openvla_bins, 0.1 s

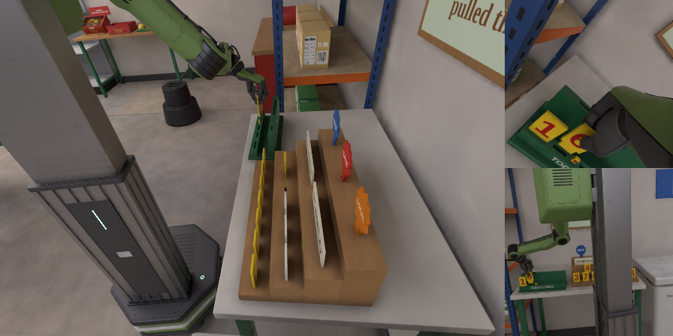R 25 -276 1066, 16 87 46, 98 -7 -21, 0, tips 15 40 124, 24 55 125, 6 55 125, -10 43 56. Base. Camera 1387, -10 -77 -63

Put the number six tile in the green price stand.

128 130 130 130 127 126 0 128 128 128 128 128 128 128 128 128 128 128 128 128 128 128
